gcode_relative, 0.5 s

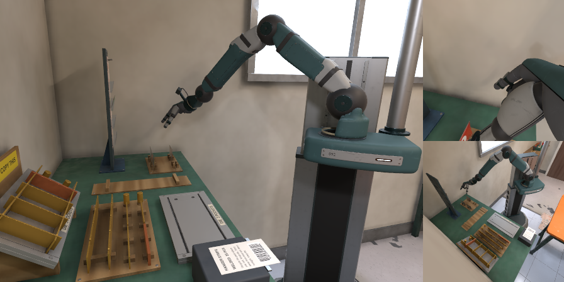R -79 -708 177, 37 -56 -74, -82 -57 3, 63, tips 15 -7 124, 15 99 126, 6 43 74. Base. Camera 1008 -102 412, -91 -32 -25, -34 94 2

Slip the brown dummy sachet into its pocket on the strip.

G91 G1 X-21.6 Y44.6 Z-68.9 A4.8 B2.5 C0.2 S62.8
